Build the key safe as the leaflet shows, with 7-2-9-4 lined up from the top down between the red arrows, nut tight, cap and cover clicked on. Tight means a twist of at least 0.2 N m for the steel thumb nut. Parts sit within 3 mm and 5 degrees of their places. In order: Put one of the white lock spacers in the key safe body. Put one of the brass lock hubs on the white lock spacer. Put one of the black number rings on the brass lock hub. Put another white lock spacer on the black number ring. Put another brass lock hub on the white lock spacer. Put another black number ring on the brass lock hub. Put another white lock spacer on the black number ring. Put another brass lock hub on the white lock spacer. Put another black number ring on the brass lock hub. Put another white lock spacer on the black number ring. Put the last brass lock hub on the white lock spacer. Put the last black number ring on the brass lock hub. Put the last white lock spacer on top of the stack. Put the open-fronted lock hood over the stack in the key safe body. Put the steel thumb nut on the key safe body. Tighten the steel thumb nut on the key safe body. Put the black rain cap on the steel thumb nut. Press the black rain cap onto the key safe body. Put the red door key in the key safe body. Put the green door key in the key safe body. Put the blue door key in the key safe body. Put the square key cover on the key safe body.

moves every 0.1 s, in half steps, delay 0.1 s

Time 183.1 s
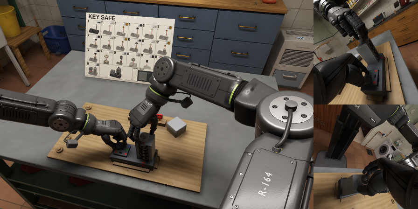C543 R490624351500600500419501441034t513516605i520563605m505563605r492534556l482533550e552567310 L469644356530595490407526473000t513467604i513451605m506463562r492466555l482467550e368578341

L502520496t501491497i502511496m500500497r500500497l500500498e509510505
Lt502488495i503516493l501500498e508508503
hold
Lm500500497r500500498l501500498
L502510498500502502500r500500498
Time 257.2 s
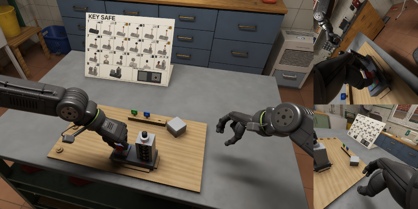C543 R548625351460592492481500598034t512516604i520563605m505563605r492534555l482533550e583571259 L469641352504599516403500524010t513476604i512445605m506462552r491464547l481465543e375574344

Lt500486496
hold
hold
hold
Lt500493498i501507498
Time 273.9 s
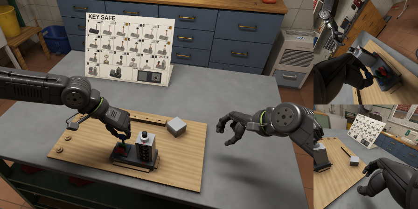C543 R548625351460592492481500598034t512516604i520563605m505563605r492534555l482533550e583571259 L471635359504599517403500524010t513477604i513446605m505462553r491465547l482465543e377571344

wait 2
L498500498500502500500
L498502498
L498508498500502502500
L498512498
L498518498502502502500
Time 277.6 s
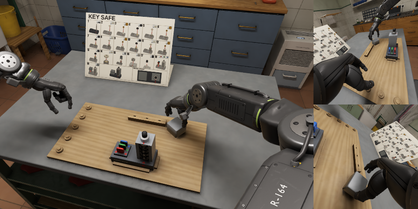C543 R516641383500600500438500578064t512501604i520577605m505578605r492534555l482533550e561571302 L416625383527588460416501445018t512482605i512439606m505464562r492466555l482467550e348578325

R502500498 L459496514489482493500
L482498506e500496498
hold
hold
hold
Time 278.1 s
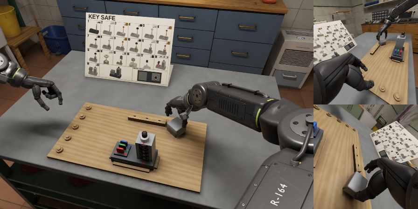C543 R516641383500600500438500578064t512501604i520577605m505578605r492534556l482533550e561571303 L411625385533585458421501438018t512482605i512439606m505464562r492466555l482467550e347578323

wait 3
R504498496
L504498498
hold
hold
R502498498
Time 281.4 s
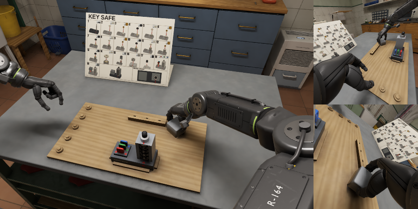C543 R517649383500600500438500578047t512511604i520570605m505571605r492534553l483533547e561576303 L411625385533585458421501439018t512482605i512439606m505464562r492466555l482467550e347578323

R497476494500502500500r500500498l500500498e496480502
R489456489500506500500t503531492r500500498
R470432479500516500500e495436494
R446410465500528500500r500500498l500501498e495422488
R425396451500542500500e494424484
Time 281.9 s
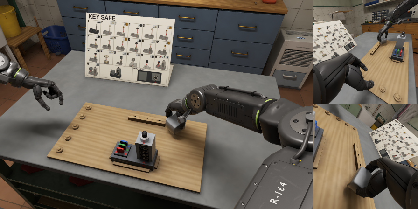C543 R514641381500600500442500582047t512510605i519570605m505570605r492534550l482533545e561570302 L411625385533585458421500439018t512482605i512439606m505464562r492466555l482467550e347578323

R408388441500552500500e483420490
R397386438500558500500r500501499l500501499
R393388434500562500500
R389406433500564500500
R386436429500566500500e407428531
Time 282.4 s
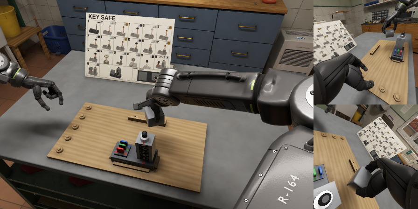C543 R494619369500600500477500597047t512510604i519570605m504570605r492534548l482535543e557552300 L411625385533585458421501439018t512482605i512439606m505464562r492466555l482467550e347577323

R389480431500564500500t502531492r499501499e390448545
R395528434500560500500e381478558
R416564448498548500500e391510561
R444586463500532500500e417536556
R470582479500518502500e448540541
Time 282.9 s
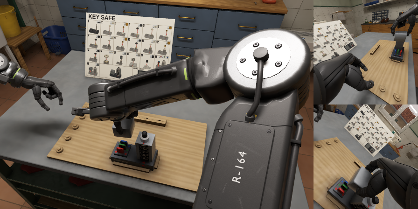C543 R472622356501600500521500598047t512510604i519570605m504570605r491535547l482535543e532544312 L411625385533585458421501439018t512482605i512439606m505464562r492466555l482467550e347578323

R489566487
R497542492
hold
R502508498
hold
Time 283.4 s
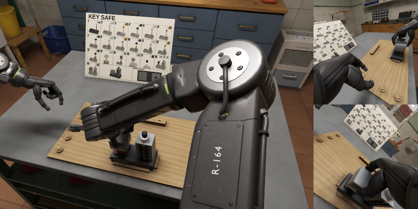C543 R470631355500600501524500597047t512510604i519570605m504570605r491535547l482535543e529549315 L411625385533585458421501439018t512482605i512439606m505464562r492466555l482467550e347578323

hold
R502498498
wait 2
R502500498
R504504500
R504514500502498498500t501531492i500483497r500501499
R504524500
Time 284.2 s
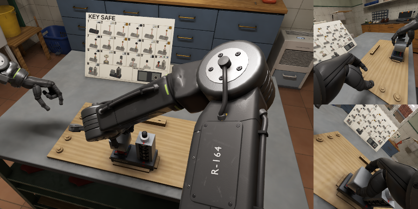C543 R471632355500600500524500597047t512510604i519570605m504570605r491535547l482535543e529550316 L411625385533585458421501439018t512482605i512439606m505464562r492466555l482467550e347578323

R502532500
R502536498502500500500
R502534498
R502528496
R502520498e493510507
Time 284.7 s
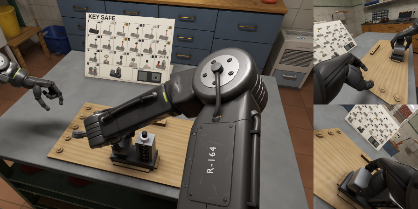C543 R471639356501600502523498597047t510510604i521569605m505570605r491536547l482535543e527555318 L411625385533585458421501439018t512482605i512439606m505464562r492466555l482467550e347578323

R502512498
R502510498t505532492
hold
hold
hold
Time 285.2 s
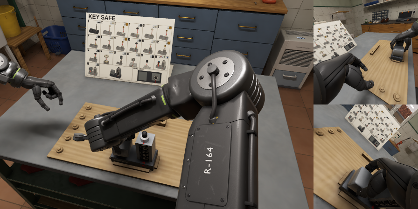C543 R471640355501600502524498597047t511510604i521569605m505570605r491536547l482535543e527555318 L411625385533585458421501439018t512482605i512439606m505464562r492466555l482467550e347577324

R504498496
R504500498
hold
R502500500
R500500500
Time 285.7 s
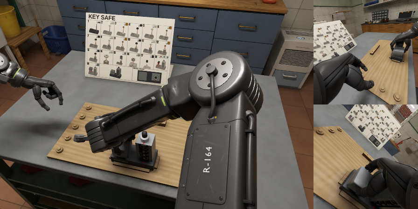C543 R471641356501600502523498597047t512510604i521569605m505570605r491536547l482535543e527555318 L411625385533585458421501439018t512482605i512439606m505464562r492466555l482467550e347577323

hold
R500500498
R500500496
hold
R501500494
R503500494
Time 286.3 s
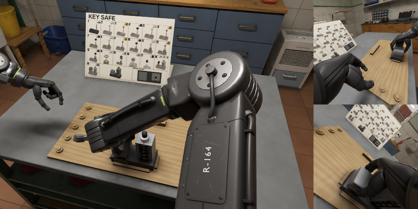C543 R471641356501600502524498597047t512510604i521569605m505570605r491536547l482535543e527555319 L411625385533585458421501439018t512482605i512439606m505464562r492466555l482467550e347577324

R506500495
R506500497
R504500500
R502500500
hold
hold
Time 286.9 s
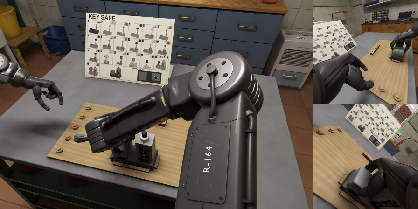C543 R471641356501600502523498597047t513510604i521569605m505570605r491536547l482535543e527555318 L411625385533585458421501439018t512482605i512439606m505464562r492466555l482467550e347577323

R502504498t503535490i498481497m500484496
R502508498t503536490
R502516498
R502522498 L502498498
R502526498
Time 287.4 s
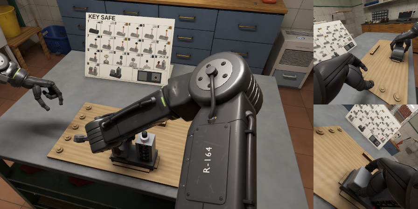C543 R471642356501600502524498597047t512510604i521569605m505570605r491536547l482535543e527556319 L411625385533585458421501439018t512482605i512439606m505464562r492466555l482467550e347577324

R502528498
hold
R502524498498500500500
hold
hold
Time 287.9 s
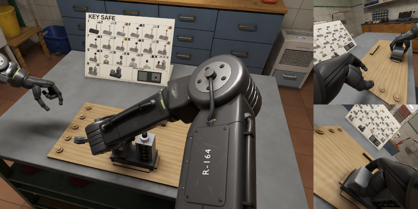C543 R471643356501600502524498597047t512510604i520569605m505569604r491536547l482535543e527557319 L411625385533585458421501439018t512482605i512439606m505464562r492466555l482467550e347577324

hold
R504518498t503533492i498483498m499486497
R504514498t502524496i499488499m500490499
R504506498t502519497i499490499m500492499
R504498498t501515499i499492500m500494500
R502492498t501512499i499494500m500496500
R502488496t500510499i499495500m500497500
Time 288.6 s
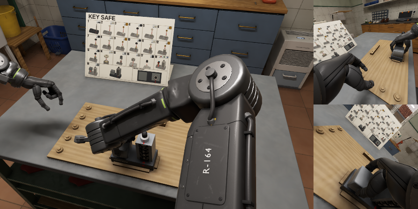C543 R471642356501600501524499597049t512508605i520569605m506570605r491536547l482535543e527557319 L411625385533585458421500439018t512482605i512439606m505464562r492466555l482467550e347578324

R502486496t500509499i499496500r500500501
R502486496t500508500m500498500l500500501e498488496
R502486498t500507500i500496500r500499502
R502488498t500507500r500499502l501499502
Rt500506500r500499502
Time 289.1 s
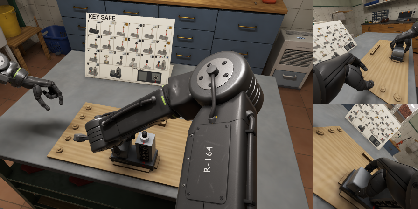C543 R471641356501600501524498597050t512508605i520570606m506571605r491535548l482535544e527555318 L411625385533585458421501439018t512482605i512439606m505464562r492466555l482467550e347578323

Ri500497500r500500502l501499502
Rr500500502
Rm499498500
Rl500500501
Rt500506500
Rt500503500i500498500m500499500
Rt501500500i500499500m501500500
Rt500499500i500501500m501501500l500500499
Rt500498500i500502500m500502500
Rt500498500i500503500m500503500
Rt500497500i500503500m500503500
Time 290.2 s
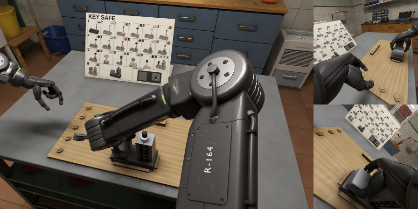C543 R471640356501600502524498597054t512506605i520572606m506572606r491535551l482534546e527554318 L411625385533585458421501439018t512482605i512439606m505464562r492466555l482467550e347578323

Rt500492500i500508500m500508500r500500501l500500501
Rt500493500r500499502l501499502
Rr500499503l501499503
hold
Ri499501500r500500502
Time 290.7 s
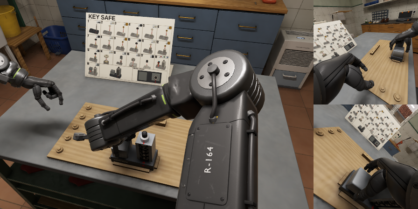C543 R471640356501600501524498597069t512498605i520580606m506580606r492534554l482533549e527554318 L411625385533585458421501439018t512482605i512439606m505464562r492466555l482467550e347578323

R502498496l500500501
R502492496r500500501l500500501
R504482496
R514462497500498502500
R530436495500496504500
R556414495503492508500e577448446
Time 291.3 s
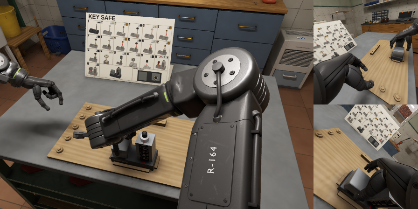C543 R472635355500600501523499597070t512498605i520580606m506580606r492534555l482533550e530551316 L411625385533585458421501439018t512482605i512439606m505464562r492466555l482467550e347578323

R584402492503486514500e611446421
R614412491502482518500e640462396
R636434489502478520500e657494378
R649464487502476522500e658534368
R656492489500476524500e655574360
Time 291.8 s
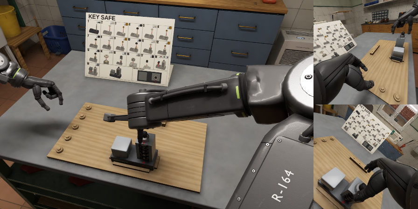C543 R495619354487599502510499599070t512498605i519580606m506580606r492534555l482533550e559546294 L411625385533585458421501439018t512482605i512439606m505464562r492466555l482467550e347578323

R660510488500476524500e635600358
R664520488500476524500e611616358
R666522488500474524500e578604372
R664522488498476524500
R650520489498478522500
